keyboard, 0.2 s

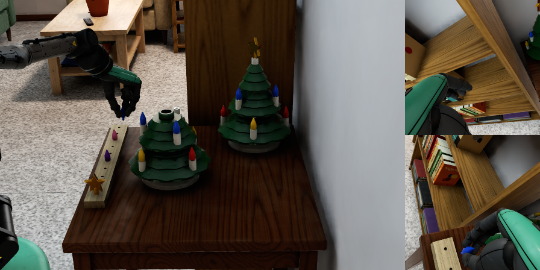R -209 537 1318, 0 100 1, 72 -1 69, 4, tips 15 37 125, 24 57 126, 7 54 126, -9 40 59, -21 40 53. L -219 283 1461, 0 100 0, -93 0 -36, 96, tips 15 12 123, 21 -106 124, 4 -106 125, -13 -107 122, -28 -104 102. Camera 605, -1 42 91, 100 3 0

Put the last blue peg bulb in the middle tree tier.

R> d21 r18 s23 e8 x4 ring 0 0 -1 little 0 1 -1
